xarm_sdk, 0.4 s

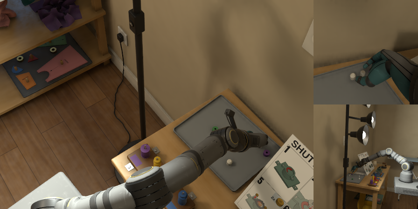R 700 -116 64, 43 35 -83, 63 -78 0, 16, tips 13 19 104, 13 60 105, 5 37 62. Base. Camera 33 -413 1214, 37 43 -83, 76 -66 0
arm.set_servo_cartesian([699.7, -115.6, 63.5, 180.0, -33.6, 39.0])
arm.set_gripper_position(174)
arm.move_thumb(13.2, 19.1, 104.2)
arm.move_index(12.5, 59.7, 105.3)
arm.move_middle(5.1, 36.7, 62.1)
base.move(0.0, 0.0, 0.0)

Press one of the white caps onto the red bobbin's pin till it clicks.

arm.set_servo_cartesian([705.6, -116.4, 59.1, 179.8, -33.8, 38.9])
arm.move_thumb(13.1, 19.2, 104.1)
arm.move_index(12.4, 59.3, 105.3)
arm.move_middle(4.8, 36.9, 61.8)
base.move(0.1, -0.1, 0.0)
